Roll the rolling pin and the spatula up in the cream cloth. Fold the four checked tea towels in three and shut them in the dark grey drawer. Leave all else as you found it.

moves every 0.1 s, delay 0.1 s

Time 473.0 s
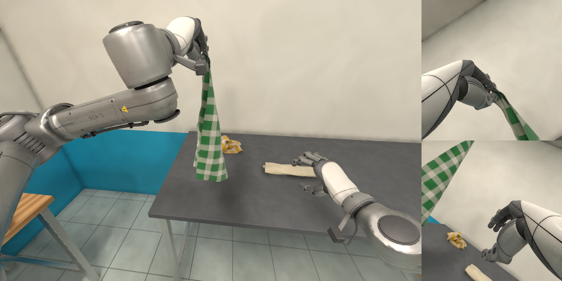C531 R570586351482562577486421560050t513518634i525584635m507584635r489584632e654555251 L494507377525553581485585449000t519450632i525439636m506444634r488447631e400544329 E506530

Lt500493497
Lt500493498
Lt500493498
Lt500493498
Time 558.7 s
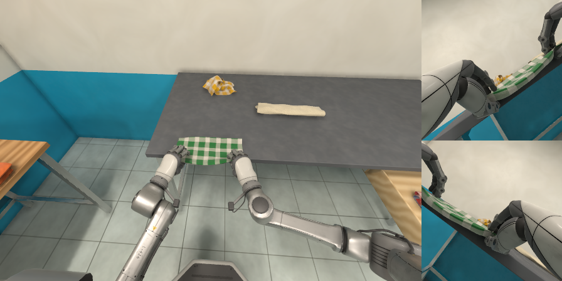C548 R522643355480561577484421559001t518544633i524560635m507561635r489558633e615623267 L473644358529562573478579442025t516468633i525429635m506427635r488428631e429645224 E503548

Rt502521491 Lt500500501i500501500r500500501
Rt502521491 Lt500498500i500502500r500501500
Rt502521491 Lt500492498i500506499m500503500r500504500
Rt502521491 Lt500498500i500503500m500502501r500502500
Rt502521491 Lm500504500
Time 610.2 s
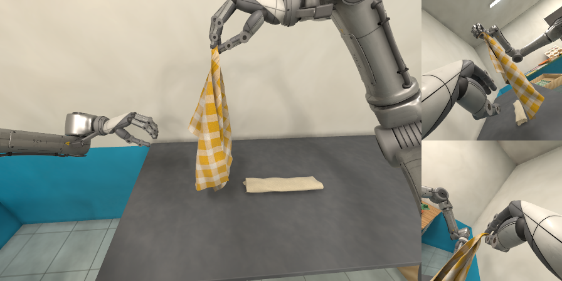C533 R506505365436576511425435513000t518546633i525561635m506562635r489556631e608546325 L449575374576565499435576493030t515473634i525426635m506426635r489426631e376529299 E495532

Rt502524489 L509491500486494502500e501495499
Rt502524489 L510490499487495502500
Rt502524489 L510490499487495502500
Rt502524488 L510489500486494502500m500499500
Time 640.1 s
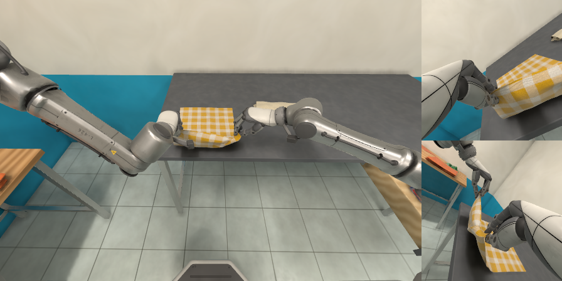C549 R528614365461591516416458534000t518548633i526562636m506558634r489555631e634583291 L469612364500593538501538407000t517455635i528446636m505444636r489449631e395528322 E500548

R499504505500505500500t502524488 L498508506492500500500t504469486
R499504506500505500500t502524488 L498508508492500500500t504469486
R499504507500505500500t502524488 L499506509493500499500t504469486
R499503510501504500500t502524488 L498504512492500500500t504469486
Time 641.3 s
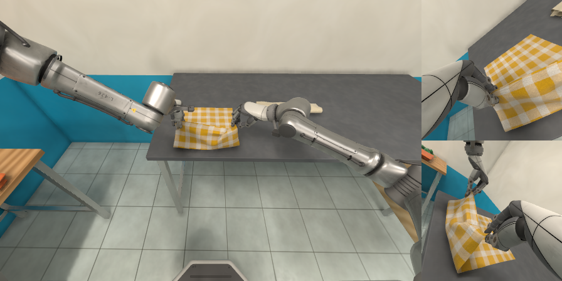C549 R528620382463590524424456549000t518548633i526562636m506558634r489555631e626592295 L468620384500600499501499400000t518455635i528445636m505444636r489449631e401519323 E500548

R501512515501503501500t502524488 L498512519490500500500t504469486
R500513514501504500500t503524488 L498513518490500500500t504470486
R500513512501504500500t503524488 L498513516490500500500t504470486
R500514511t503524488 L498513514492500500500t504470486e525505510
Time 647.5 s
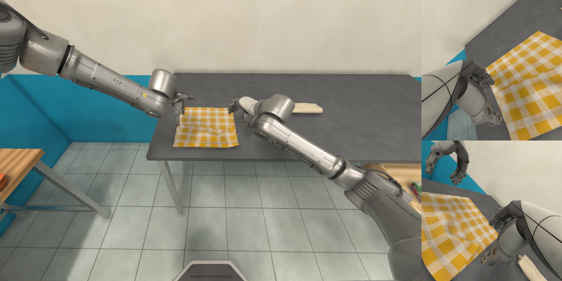C549 R528621392484594530454466582068t512509634i525593635m507593635r488594631e609608298 L466621394499600495502495400068t512491634i525407635m507407635r489406631e406519326 E500548

R493501474502511500500 L499501471510500499500e483513495
R493500474501511500500t500497499i500503500m500503500r500503500 L499502470510500500500t499503500i500497500m500497500r500497500
R493501474501512500500 L500502470510500500500t500501500i500499500m500499500r500499500
R493502474501512500500t499497500i500503500m500503500r500503500 L500501472511500500500t499503500i500497500m500497500r500497500
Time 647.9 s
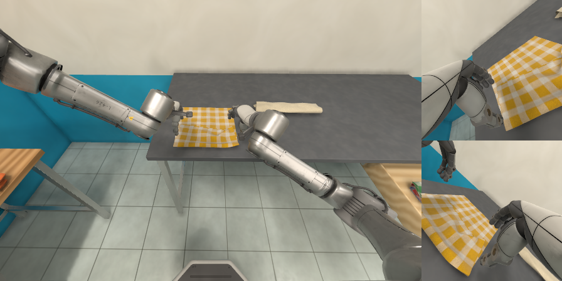C549 R526621381489593535469463588074t511506634i525596635m507596635r488597632e604618291 L466621382500599512502512401075t511494634i525403635m507404635r489403631e398524323 E500548

R493501475502511500500t500499500i500501500m500501500r500501500 L500501473511500500500t500501500i500499500m500498500r500498500e492517499
R494500478502511500500t499497500i500503500m500503500r500503500 L499502475510500501500t499504500i500497500m500496500r500496500e497515501
R495501481501511500500t500499500i500501500m500502500r500501500 L499502478510500501500t500501500i500499500m499499500r500499500e499516502
R496501485501512500500t499496500i500504500m500504500r500503500 L500501482511500500500t499503500i500496500m499497500r500497500e501517503
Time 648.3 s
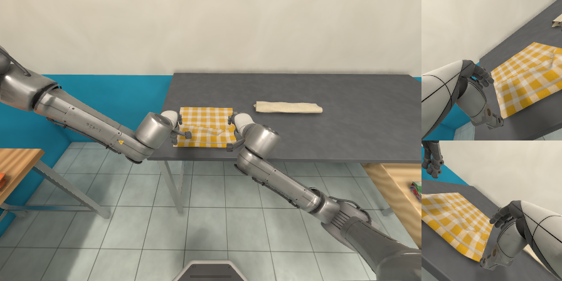C549 R524621371494592539485461591080t511503634i525599635m507599635r488600632e596626286 L466621372500596528502528404080t511497634i525401635m507401635r489400631e394531322 E500548

R497501488501511500500 L500502486510500500500e501517503
R498500493501506500500i500502500r500502500 L500502492506500501500m500498500
R499500497 Lt500501500r500499500
L501499499500500500500
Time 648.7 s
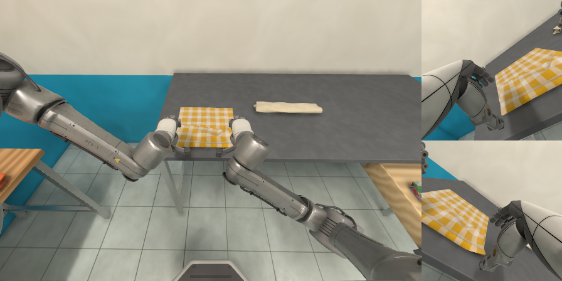C549 R523622367499591541499459591087t510499634i525603635m507603635r488603632e589631283 L466622367500591541501541409086t510500634i525397636m506398635r489397631e394537323 E500548

hold
hold
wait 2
R501499500
hold
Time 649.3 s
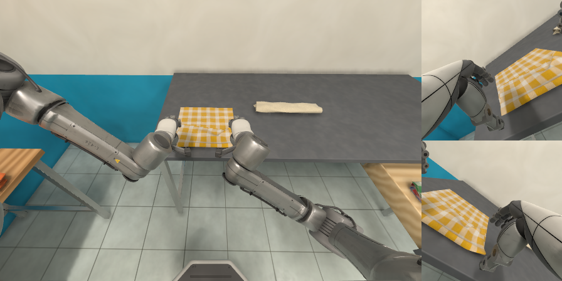C549 R523622366499591541498459591088t510499634i525603635m507603635r488603632e589630283 L466622367500591541501541409087t510501634i525397636m506398635r489397631e394537323 E500548

hold
hold
R500511498502501500500t500498500i500503500m500503500r500503500e505502493 L500511499503500500500t500503500i500497500m500497500r500497500e498520501
R500523497505501500500t500499500i500502500m500502500r500502500 L500524498506500500500t500501500i500498500m500498500r500498500e498540501
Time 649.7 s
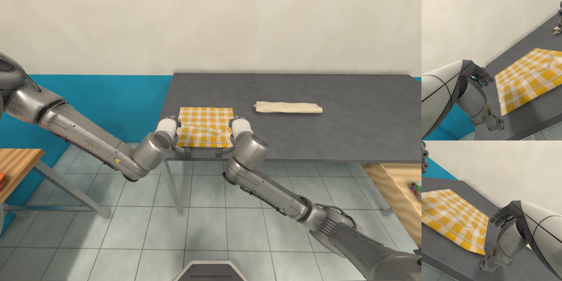C549 R523622367499591541499459591088t510499634i525603635m507603635r488603632e589630283 L466622367500591541501541409087t510501634i525397636m506398635r489397631e394537323 E500548

R500533496506500500500t499496500i500504500m500504500r500505500 L501533497506500500500t499504500i500496500m500495500r500496500
R499537495506499500500t500498500i500501500m500501500r500502500 L501537497506500501500t500501500i500499500m500498500r500498500
R500536495506500501500t499496500i500504500m500504500r500504500 L501536497507500501500t499504500i500496500m500496500r500496500e502547497
R501531496506500501500t499496500i500504500m500505500r500504500 L500531497506500500500t499504500i500496500m500496500r500496500e501543494
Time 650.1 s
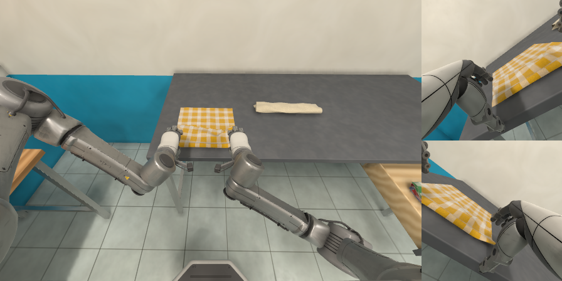C549 R523637366500587549499451587095t510495634i525607635m507606635r488607632e592634274 L466637366499587549501549413095t510504634i525393636m506393635r489393632e394554324 E500548

R500524498504500500500 L500525498504500499500
R500518499 L500518499
R501515499 L500515499
R501513499 L500512498
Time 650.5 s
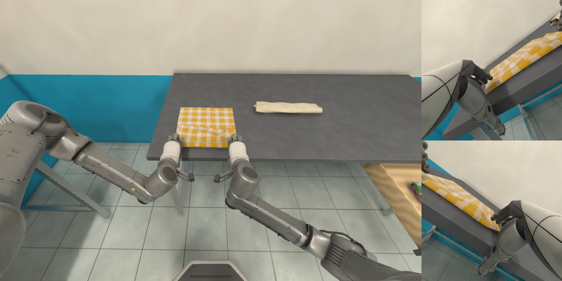C549 R523647365500585553499447585103t509491634i525611635m507611635r488611632e592637267 L466647366499585553502553415103t509508634i525389635m506389635r489389632e395568322 E500548

R500509499e502500500 L500508499
R500505499t500502500m500498500r500499500 L500505499t500498500m500502500r500501500
R500502499502500500500i500498500m499500500r500497500 L500503498502500501500i500502500m500501500r500502500
R500501498503500500500t500506501m500497500r500495500 L500502497503500500500t500495501m500503500r500505500
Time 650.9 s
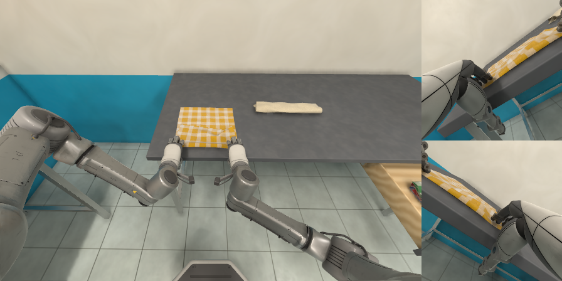C548 R523650365500585553499447585103t509493634i525611635m507612635r488611632e593637266 L466650366499584554501554416102t509507634i525389635m506389635r489390632e396571322 E500548

R500501496504500500500t500501500i500499500m500498500r501500500 L501501496504500500500t500499500i499500500m500502500r500501500
R501500495504500500500t501503500i500497500m500494500r500498500 L501500495504500500500t501497500i500504501m500506501r500502500
R501500494504500500500t501503499i500494500m500494500r500496500 L501500494504500500500t500497500i500506501m500507501r500504500
R501500494504500500500t501504500m500494501r500496500 L500500494504500500500t501497500i500505500
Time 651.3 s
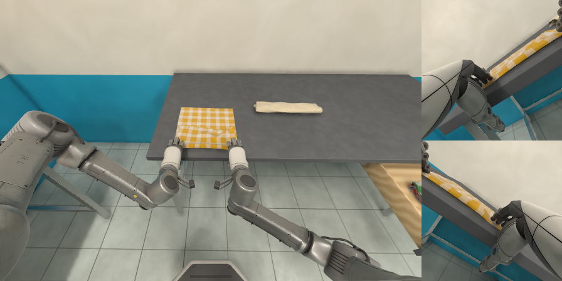C549 R523650364500581558499442581096t510497634i525608635m507609635r489607632e593638263 L466650365499581559501559419096t510503634i525391636m506391635r489393632e396574321 E500548

R500500495505500500500t501504500i500494500m500494500r500496500 L500500495504500500500t501497500i500504500m500505500r500504500e498512494
R500500495505500501500t501505500i500493500m500494500r500496500 L500500495504500500500t501497500i500504500m500505500r500504500e496514492
R500500495504500501500i500493500m500495500r500496500 L500500495504500500500t501497500i500505500m500505500r500504500e496514492
R500500495504500500500t501504500i500494500m500494500r500496500 L500500495505500500500t501497500i500506500m500505500r500505500e497513493
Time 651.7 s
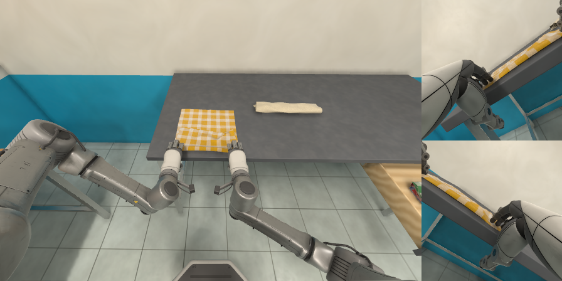C548 R523650362499577564499436577083t511503634i525601635m507603635r489602632e594638259 L466651363499577564501564423087t510499634i525396636m506396635r489399631e396579319 E500548

R501500496504500500500t501504500i500494500m500494500r500496500 L500500496505500500500t501497500m500505500r500505500
R501500496504500500500t501504500i500494500m500495500r500496500 L500500496504500500500t501497500i500505500m500505500r500505500
R500500495504500500500t501504500i500494500m500495500r500496500 L500499496504500500500t501497500i500505500m500505500r500505500
R500500495504500500500t501504500i500494500m500495500r500496500 L500499495504500500500t501497500i500505500m500506500r500505500e498511494
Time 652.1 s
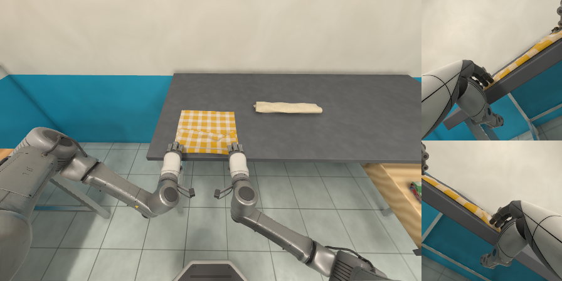C548 R523650361499573569499431573073t512507634i525596635m507597635r489597632e594639257 L466650362499573569501569427078t511495634i525401635m506401635r489404631e395584317 E500548

R500500496504500500500t501504500i500494500m500495500r500496500 L501499495504501500500t501497500i500505500m500505500r500505500e496512492
R500499496504500500500t501505500i500493500m500495500r500495500 L500499496505500500500t501495500i500505500m500506500r500505500e497512492
R500499496505500500500m500495500r500495500 L500499496505500500500i500505500r500505500e498512492
R500499496505499500500t501504500i500494500m500495500r500495500 L500499496504500500500t501495500i500505500m500505500r500505500e498512492
